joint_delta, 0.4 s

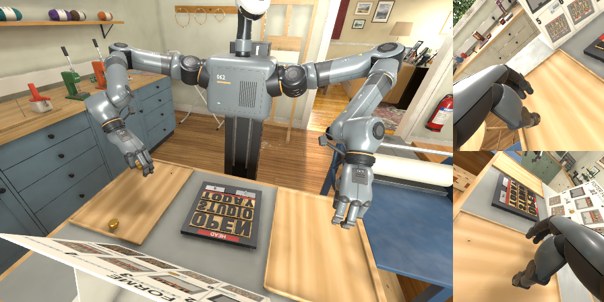R joints 65 93 -69 120 119 -47 -39, 506 -232 112, 0 0 -100, 35 94 0, 76, tips 17 0 123, 28 93 125, 6 93 124, -13 40 66. L joints 44 113 -64 130 63 -34 52, 514 387 114, 0 0 -100, -100 1 0, 39, tips 16 -18 124, 26 -74 125, 6 -75 125, -13 -40 66. Torso joints 658. Base. Camera 945 201 538, -80 -23 -55, -29 96 2

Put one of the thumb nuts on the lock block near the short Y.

R487509506504508501483489t500508500i499493500m500494500r500500500 L499500499500497501502499t500500500i500500500m500500500r500500500 B500500500
